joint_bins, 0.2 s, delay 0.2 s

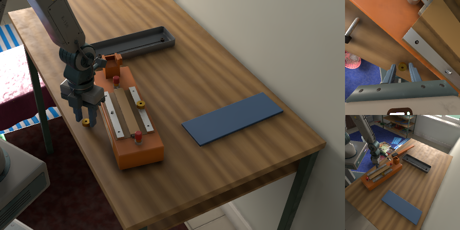R joints 18 20 3 141 -5 19 -15, 368 -94 23, 1 0 -100, 10 -100 0, 35. Torso joints 449. Base. Camera -327 -757 909, 64 36 -68, 52 -86 4

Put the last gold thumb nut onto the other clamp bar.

128 128 129 128 128 128 128 1 128 128 128 128
